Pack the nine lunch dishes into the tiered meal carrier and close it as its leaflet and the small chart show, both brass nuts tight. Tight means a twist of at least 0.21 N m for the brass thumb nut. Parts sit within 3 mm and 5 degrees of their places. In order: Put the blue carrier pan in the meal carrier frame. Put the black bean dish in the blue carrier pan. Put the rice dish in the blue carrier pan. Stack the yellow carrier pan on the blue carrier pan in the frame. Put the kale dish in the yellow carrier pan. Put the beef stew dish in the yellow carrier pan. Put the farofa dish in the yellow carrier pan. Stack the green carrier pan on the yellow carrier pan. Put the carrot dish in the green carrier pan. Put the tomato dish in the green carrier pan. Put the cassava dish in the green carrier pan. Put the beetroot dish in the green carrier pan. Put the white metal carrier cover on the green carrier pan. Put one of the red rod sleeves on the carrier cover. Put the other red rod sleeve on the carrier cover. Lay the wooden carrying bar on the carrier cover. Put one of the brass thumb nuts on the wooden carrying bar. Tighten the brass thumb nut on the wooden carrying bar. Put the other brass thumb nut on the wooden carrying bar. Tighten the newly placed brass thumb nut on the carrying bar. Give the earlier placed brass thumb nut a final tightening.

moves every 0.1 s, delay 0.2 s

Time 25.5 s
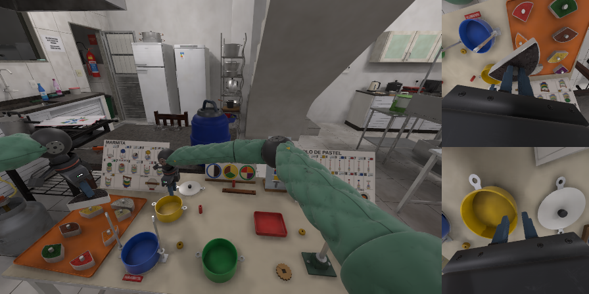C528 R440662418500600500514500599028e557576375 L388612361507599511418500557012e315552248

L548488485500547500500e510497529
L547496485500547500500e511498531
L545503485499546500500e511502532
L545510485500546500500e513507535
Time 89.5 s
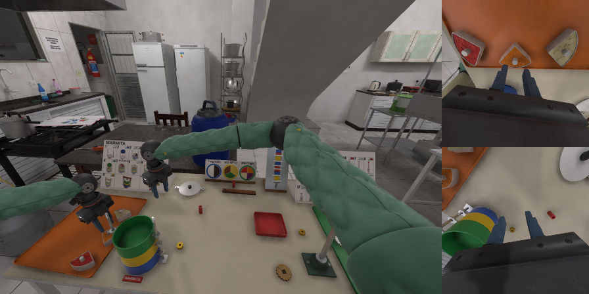C528 R438640394500600499563500578042e561559375 L383664367513599495536500593032e319570262

R518525550501527500500
R517525550501527501500
R517525550501527501500 L501498499
R518525549501526500500
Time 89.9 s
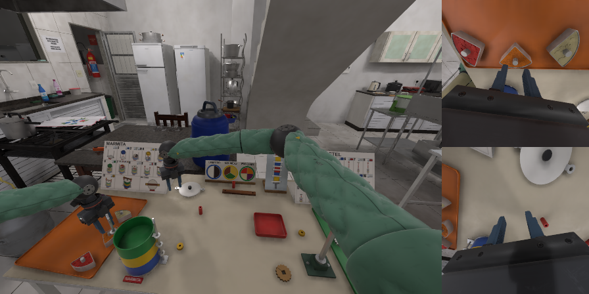C528 R446652417501600499590500544042e563567376 L383666367513599495536500593032e319571263

R516523545501524500500
R514521537501520500500
R510517526501514500500
R505512514501508500500
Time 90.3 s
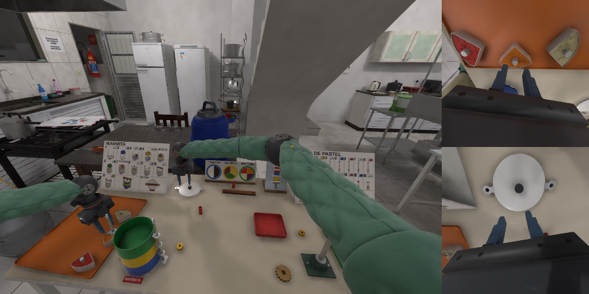C528 R453664439500600499600500506042e559575375 L383666366513599495536500593032e319571262

R502506505
R501502500
hold
hold
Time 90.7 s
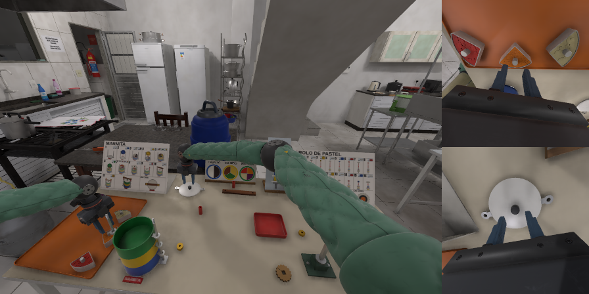C528 R456670447500600499600500491042e556580374 L383666366513599495536500593032e319571262

R501499499
hold
R501499499
L500499499
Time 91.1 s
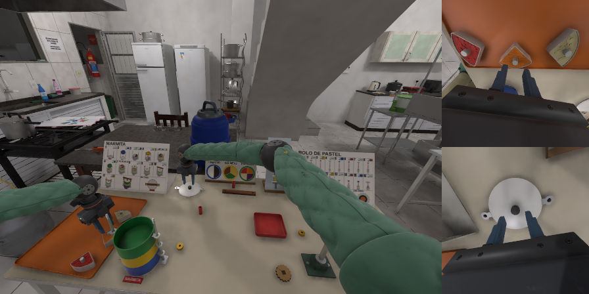C528 R456671447500600500600500492042e556580375 L383666366513599495536500593032e319571262

R501499499500501500500
L501498499
R501498499
hold
L501501499
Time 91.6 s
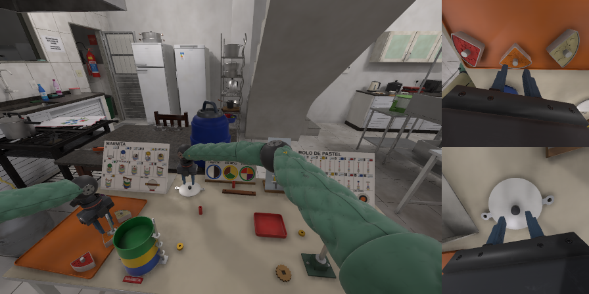C528 R456671447500600500600500491042e555580374 L383666366513599495536500593032e319571262

L500506498
L500512498
L500516499
L501515499
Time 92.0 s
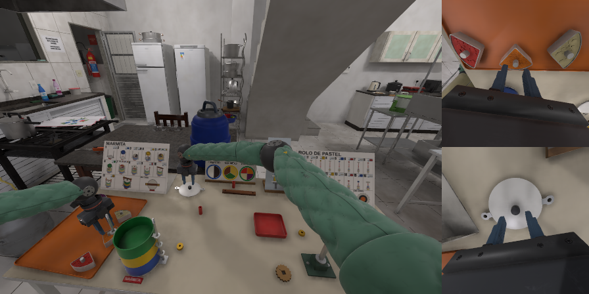C528 R456671447500600500600500491042e555580375 L383668366513599495536500593032e319572262

L501509499
L501503499500500501468
hold
hold
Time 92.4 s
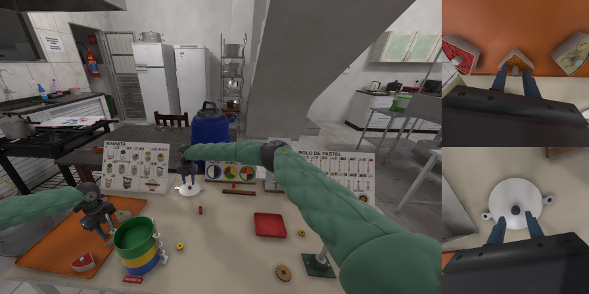C528 R456671447500600500600500491042e555580374 L383674366513599495536500593032e320575263

hold
hold
hold
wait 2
L501491499e502498506
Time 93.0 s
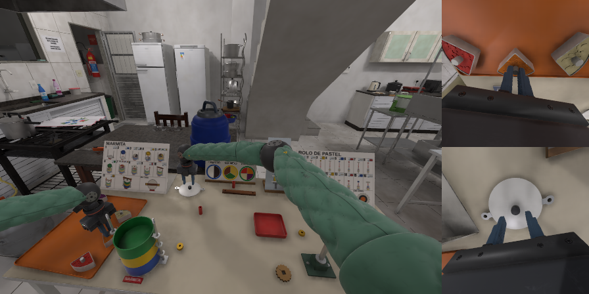C528 R456671447500600500600500491042e555580374 L383674366513599495536500593012e320575263

L501482499e501495504
L501466500e500492501
L501453500e500487501
L501443499e499481500
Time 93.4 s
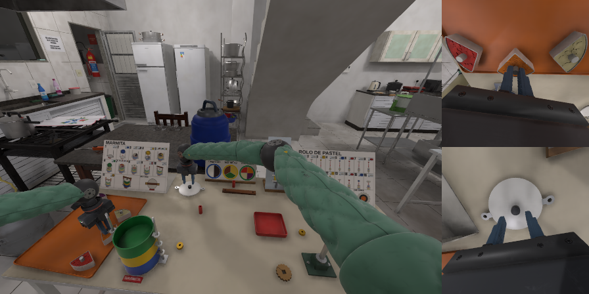C528 R456670447500600500600500491042e556580374 L383668366513599495536500593012e320572262

L501438499e499483498
L501435500e500481499
Re486504499 L503435500e500481503
L509438500499497500500e503482506
